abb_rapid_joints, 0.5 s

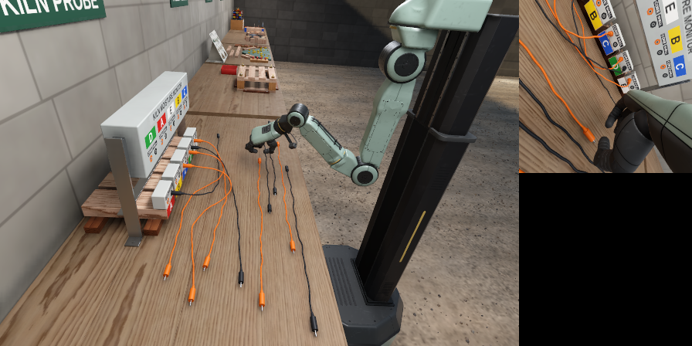R joints 9 -4 134 -16 -87 -25, 496 -142 49, 0 -48 -88, 100 0 0, 10, tips 22 36 129, 23 77 131, 8 52 90, -13 48 80. Torso joints 610. Base. Camera 535 939 622, -3 -85 -53, -100 0 6
MoveAbsJ [9.4,-3.6,134.2,-16.3,-87.3,-24.8], vmax, fine, tool0;
g_MoveTo 9.8;
Set_thumb [22.4,35.8,129.0];
Set_index [23.4,77.1,130.6];
Set_middle [8.1,52.3,89.7];
Set_ring [-13.4,48.2,79.5];
Set_torso [610.3];
Set_base [0.0,0.0,0.0];

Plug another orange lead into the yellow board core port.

MoveAbsJ [10.0,-7.1,129.7,-15.5,-79.2,-24.3], vmax, fine, tool0;
g_MoveTo 8.6;
Set_thumb [22.4,36.8,129.0];
Set_index [23.4,75.1,130.6];
Set_middle [8.1,52.3,89.8];
Set_ring [-13.5,47.9,79.1];
Set_base [0.2,0.0,0.0];
